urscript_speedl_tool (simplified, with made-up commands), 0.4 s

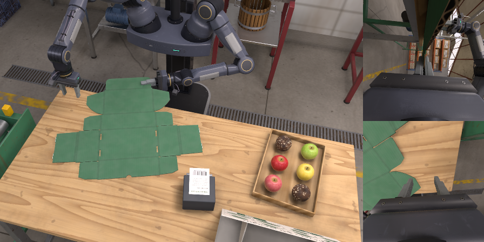R -471 1144 1101, 0 100 0, -97 0 25, 56. L -166 1245 1271, -97 0 -24, 0 -100 0, 2. Base. Camera 1246, 2 77 64, 100 -2 0

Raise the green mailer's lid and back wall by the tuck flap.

right: speedl(in_tool([-0.006, 0.005, 0.120, 0.00, 0.00, 0.00]), a=5)
right: rq_move(125)
left: speedl(in_tool([-0.052, 0.000, -0.152, -0.01, -0.46, 0.00]), a=5)
left: rq_move(255)
set_base([0.000, 0.000, 0.000])
